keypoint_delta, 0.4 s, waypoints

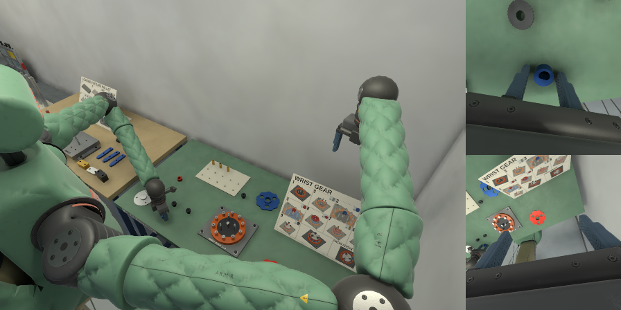R 346 550 593, 0 100 0, 69 0 -73, 110. L -384 1143 821, 0 100 0, 51 0 -86, 44. Base. Camera 1159, -2 67 74, 100 3 0

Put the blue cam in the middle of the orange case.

R499499499 L500500500480499534521499465 B500500500
